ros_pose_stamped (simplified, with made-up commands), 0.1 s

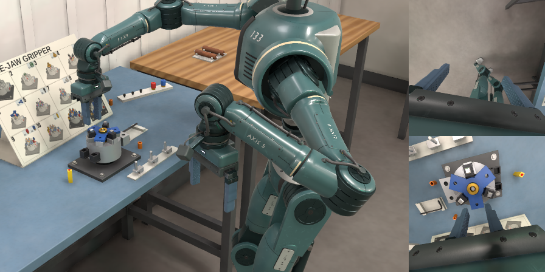R 569 -97 139, 0 0 -100, 57 82 0, 34. L 232 420 238, -1 -1 -100, 58 -82 0, 110. Base. Camera 273 1456 945, -2 -87 -48, -100 1 3
right_pose: {position: {x: 0.5686, y: -0.0968, z: 0.1391}, orientation: {x: -0.299, y: -0.954, z: -0.002, w: 0.000}}
right_gripper: {position: 0.0340}
left_pose: {position: {x: 0.2317, y: 0.4198, z: 0.2379}, orientation: {x: 0.953, y: 0.303, z: -0.006, w: 0.001}}
left_gripper: {position: 0.1100}
base: {forward: 0.0000, left: 0.0000, turn_left: 0.000}

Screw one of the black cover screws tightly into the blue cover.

right_pose: {position: {x: 0.5653, y: -0.1316, z: 0.1591}, orientation: {x: -0.311, y: -0.950, z: -0.002, w: 0.000}}
left_pose: {position: {x: 0.2316, y: 0.4198, z: 0.2380}, orientation: {x: 0.953, y: 0.303, z: -0.006, w: 0.001}}
base: {forward: 0.0000, left: -0.0001, turn_left: 0.000}
